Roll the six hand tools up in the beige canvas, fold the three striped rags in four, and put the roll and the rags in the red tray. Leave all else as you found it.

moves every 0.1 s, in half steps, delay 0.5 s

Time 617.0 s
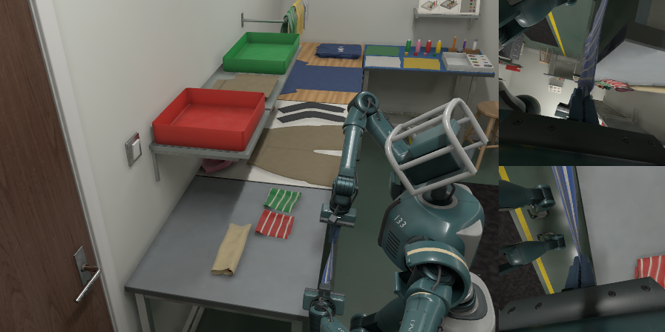C531 R560752552489599498403489520002e589656611 L550753502521537590403500523002e566705388

R496516502500500496500 L496516500504500498500
R494524501498500496500 L492524499508500499500
R492530501499500494500 L492530501510500497500
R490534501499500494500e473532503 L490536501510500497500
R486534502499500494500e472542513 L486536502510500497500
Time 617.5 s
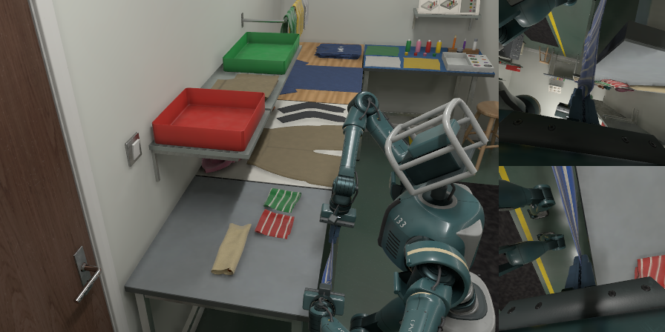C531 R560752552489599498402489520002e589656611 L550753502521537590403500523002e566705388

R477528505e477538511 L477528505508500497500
R467522506498500498500 L467522506506500499500
R461516508e487530511 L461516508
R459512509e488536515 L459512509
R456508511e489530509 L456510511
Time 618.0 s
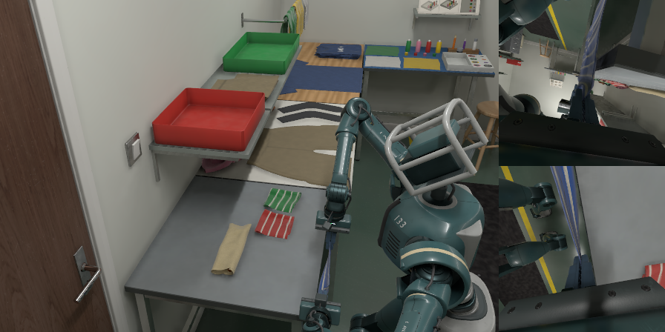C531 R558760552494600497402495520002e583661611 L547761502522528593403500523002e563709390

R454508511 L457510509
R454506511 L455508509500500502500
R455504509 L454504511500500504500
R455502509502498502500 L456502511500500504500
R454500511 L456500511502500504500
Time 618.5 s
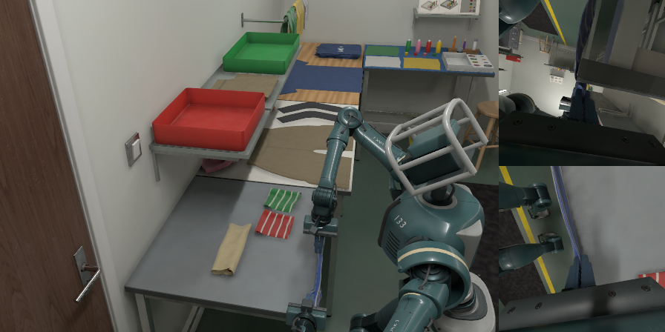C531 R548765554496600496402497520002e578671614 L537766505523524594403500523002e556714395

R454498511500500502500 L454500511502498504500
R454500511 L454500511502498504500
R454500511500500502500 L454500511502500504500
R455500509 L455500509500500504500
R454500511502500502500 L455500509499500506500
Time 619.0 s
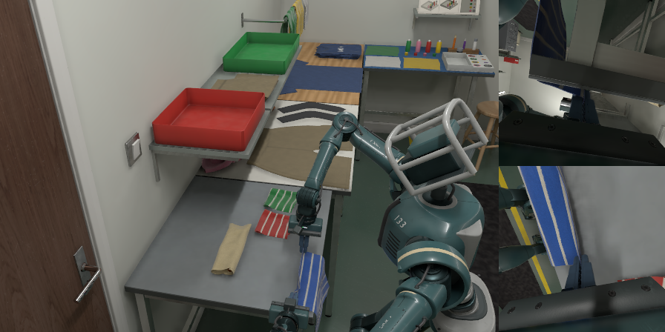C531 R535767557496600496402496519002e575676614 L525767507522525594403498524002e549715401

R454500511e486506484 L454500511501500506500
R454500511500500502500e485510486 L454500511502500504500
R452500511e487512488 L454500511502500504500
R454500511500500502500 L454500511501498506500
R454500511 L454500511
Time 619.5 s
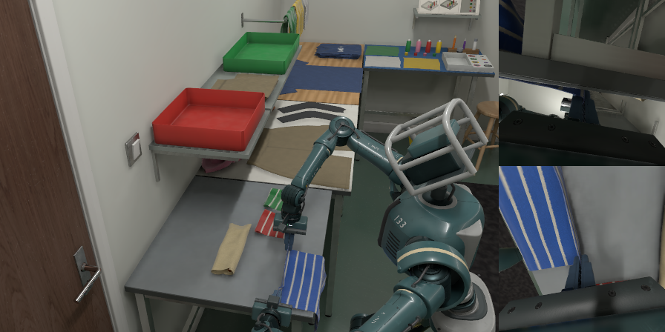C531 R523766560495600496402496520002e572679612 L512767510521525595403494523002e544717408

R454500511 L454500511502500504500
R454502511502500502500 L454502511502500504500
R454500511 L454502511500500504500
R455500509 L454500511499500506500
R459500509500500502500 L459500509501500506500
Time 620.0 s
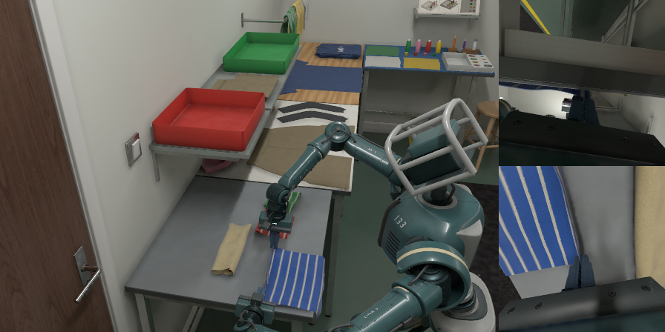C531 R510767563494600496402495520002e568683609 L500767513520524595403489523002e539718416

R463500508 L465500508
R471500507 L473500507500498502500
R479500504 L479500504500498502500
R490500503 L490500503
hold
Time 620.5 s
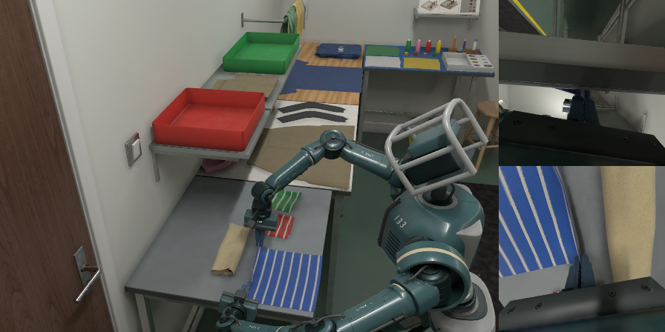C531 R498767566493600497402494520002e564688604 L487767516519524595404485523002e534721426

R500500500 L500500500
hold
hold
hold
R504494498 L504494498500502502500
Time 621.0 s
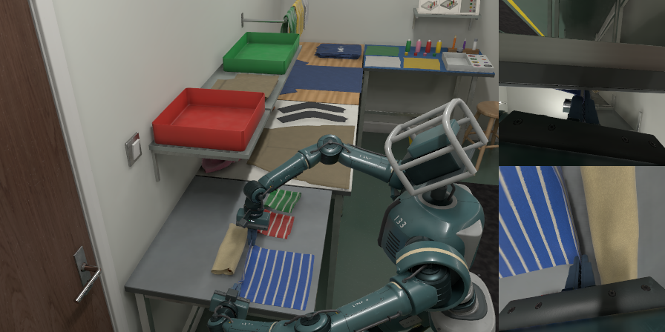C531 R492767568493600497402493520002e561691600 L482768518518524595404484522002e532723432

R508486497500498502500 L508486499502502502500
R512478497 L512478499502500502500e502480482
R517474496500500502500 L516472498502500502500
R521472492502500502500 L523472497502502504500
R525472491502500504500 L527474495
R533478492502500504500 L531478494502502504500
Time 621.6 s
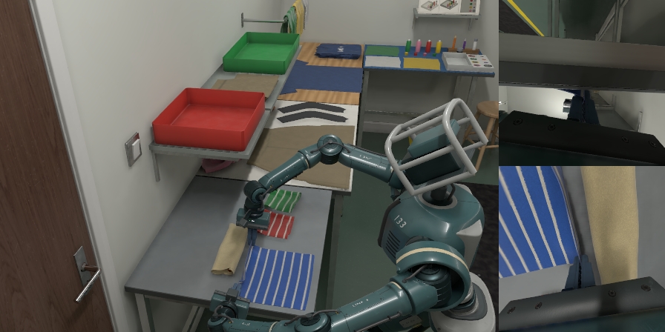C531 R492766567493600497402493520002e561690600 L482767518518524595404483523002e532722432

R537486492501500506500e522470519 L535484492502502504500
R539490492501500506500e524468517 L537488490502502504500
R539490492501502506500 L539490490500502504500
R539488490501502506500 L539488490499502506500
R539490490501500506500 L539490490501502506500
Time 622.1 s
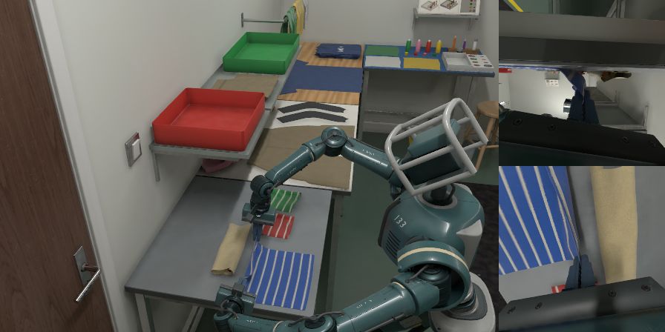C531 R497759566490599497402490520002e565684604 L487760517518523595405481523002e533717425

R539494492501500506500 L539494490501502506500
R539496490501502508500 L537498492501500506500
R539502490501502508500 L537502492501500506500
R539506492501500508500 L539506490501502506500
R537508492501500510500 L539508490501502508500
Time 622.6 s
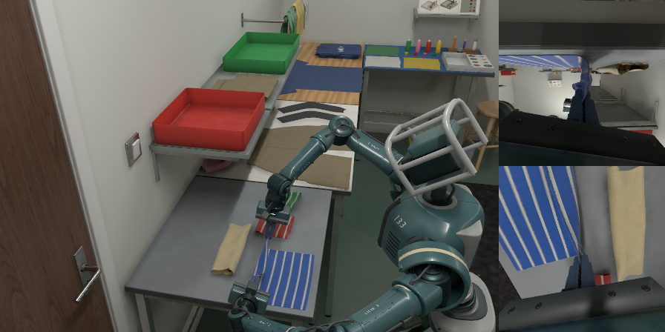C531 R508756563483599499403484520002e571676609 L498757514519524595406476524002e538714415

R537508490503502510500 L537508492499502508500
R539510490503502510500e509502511 L537508490499502508500
R539510490503500510500e506506515 L537510490501500508500
R537512492501500510500e505500507 L537512492501500508500
R535514492501502508500 L535514492499502508500
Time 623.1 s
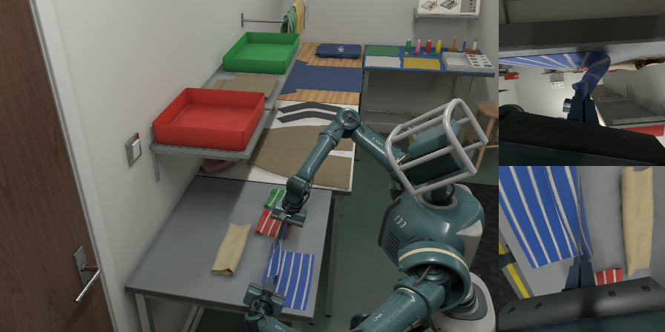C531 R519756561476597500405476521002e577671612 L509756512518524595408470525002e544714407

R535518494501504508500 L533520492499502508500
R533520494501504510500 L531522492499500508500
R531522494501502510500 L529520491497500508500
R527520495501502508500 L527518493497500508500
R519514496501502506500 L521516494
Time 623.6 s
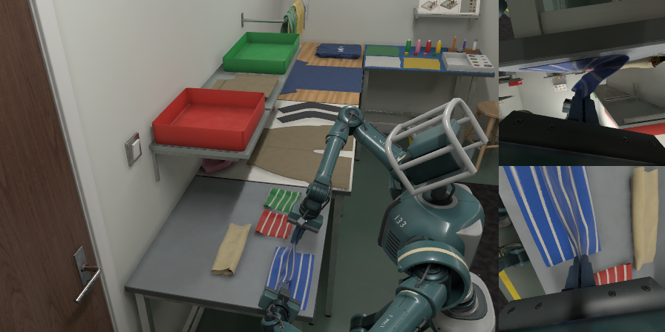C531 R529758558466594502408466521002e579670614 L519759509516525595410463525002e549714401

R514510498502502504500 L513512495500500504500
L506506499
R502502498500500502500
hold
L500498500
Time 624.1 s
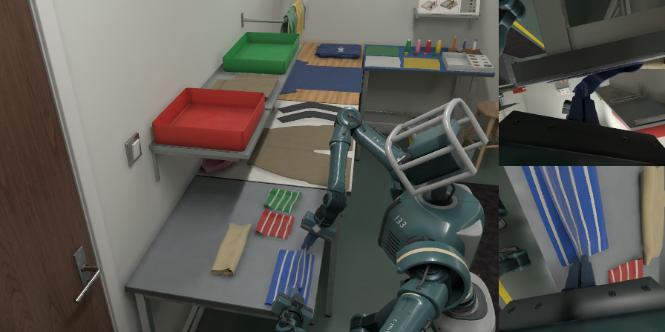C531 R538764556458591504412458523002e578672614 L527764507515528595413457526002e554715398

hold
hold
hold
R500502502 L502502500
R502504502 L502504500
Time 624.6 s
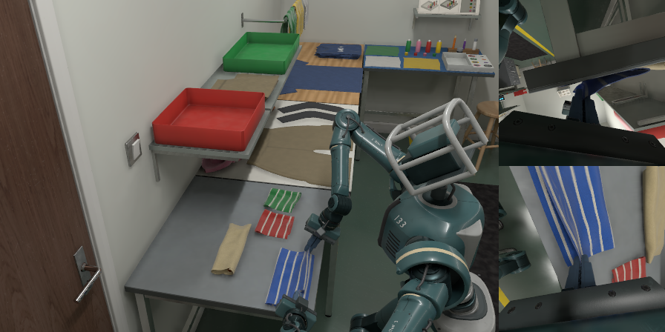C531 R540765556456590505414456524002e577673613 L529766507514528595414456526002e555716397

R504508500 L502506500
R504508498e496514504 L504506498
R504510498e495520509 L504506498
R506510501e497522510 L504506500
R504508500e497514508 L504504500
R502506500e498508502
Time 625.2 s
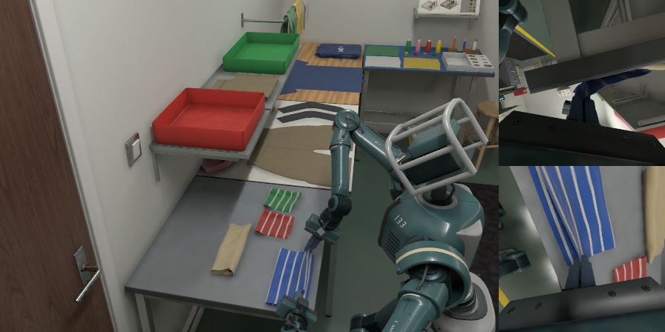C531 R540766556456590505414456524002e577673614 L529766507514528595414456526002e555716397

R502502500 L500502498
L500502500
hold
hold
hold
